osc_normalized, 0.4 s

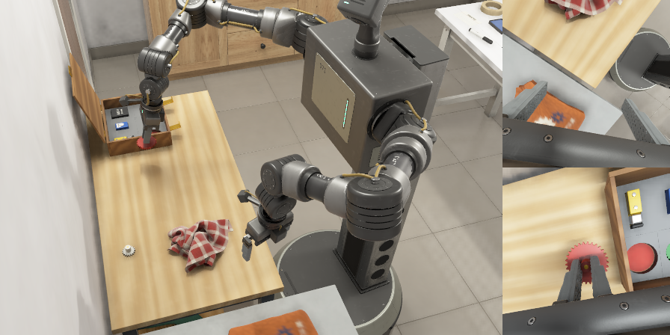R 601 -357 914, 25 -2 -97, -11 -99 0, 15. L 441 252 1000, 4 -14 -99, -96 -27 0, 110. Base. Camera 802 1008 2111, -28 -65 -71, -92 39 1

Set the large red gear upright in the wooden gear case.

[-0.200, -0.475, -0.024, 0.002, -0.003, -0.012, 1.00, 0.000, 0.000, 0.000, 0.000, 0.000, 0.000, -1.00, 0.000, 0.000, 0.000]
